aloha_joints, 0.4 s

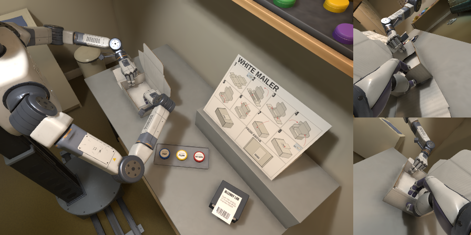R joints 32 40 -44 93 93 -62 -61, 494 -111 65, 2 25 -97, 8 96 26, 20, tips 15 28 123, 23 63 124, 6 64 124, -10 41 61, -21 40 55. L joints 43 42 -64 84 112 -56 -77, 494 107 32, -3 -29 -96, 3 96 -29, 0, tips 16 -44 124, 24 -57 125, 8 -57 127, -11 -43 56, -22 -42 51. Torso joints 746. Base. Camera 192 -782 997, 33 46 -82, 82 -57 0
[0.758, 0.731, -1.118, 1.462, 1.950, -0.973, -1.340, 0.00, 0.016, -0.044, 0.124, 0.024, -0.057, 0.125, 0.008, -0.057, 0.127, -0.011, -0.043, 0.056, -0.022, -0.042, 0.051, 0.558, 0.695, -0.763, 1.631, 1.620, -1.081, -1.062, 0.21, 0.015, 0.028, 0.123, 0.023, 0.063, 0.124, 0.006, 0.064, 0.124, -0.010, 0.041, 0.061, -0.021, 0.040, 0.055, 0.746, 0.000, 0.000, 0.000]

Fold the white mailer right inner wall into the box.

[0.755, 0.724, -1.121, 1.453, 1.948, -0.971, -1.341, 0.00, 0.016, -0.056, 0.119, 0.023, -0.050, 0.123, 0.006, -0.046, 0.122, -0.011, -0.043, 0.055, -0.021, -0.041, 0.051, 0.550, 0.705, -0.759, 1.621, 1.637, -1.080, -1.087, 0.00, 0.017, 0.047, 0.118, 0.022, 0.053, 0.122, 0.005, 0.055, 0.122, -0.010, 0.041, 0.060, -0.021, 0.040, 0.055, 0.746, 0.000, 0.000, 0.000]
